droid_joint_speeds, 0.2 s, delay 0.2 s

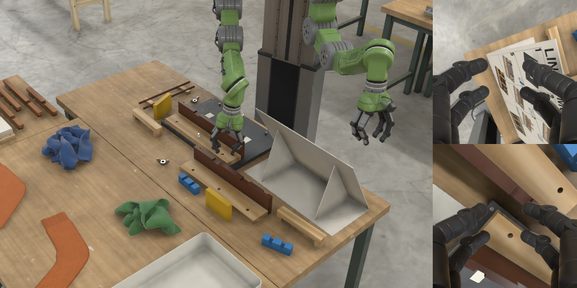R joints -36 2 56 36 139 109 -118, 492 73 115, 11 -5 -99, 47 -88 10, 38, tips 18 -27 147, 18 27 147, -18 27 146, -18 -27 147. L joints 45 -3 77 50 121 147 -141, 426 547 324, 15 15 -98, 80 -59 3, 38, tips 18 27 147, 18 -27 147, -18 -27 147, -18 27 147. Torso joints 823. Base. Camera 1767 903 1273, -66 -45 -60, -57 82 1

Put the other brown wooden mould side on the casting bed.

[-0.02, 0.82, -0.61, -0.52, 0.24, -0.42, -1.18, 0.70, 0.000, 0.000, 0.000, 0.000, 0.000, 0.000, 0.000, 0.000, 0.000, 0.000, 0.000, 0.000, 0.00, -0.03, 0.03, 0.01, -0.01, 0.02, -0.01, 0.70, 0.000, 0.000, 0.000, 0.000, 0.000, 0.000, 0.000, 0.000, 0.000, 0.000, 0.000, 0.000, 0.000, 0.000, 0.000, 0.00]
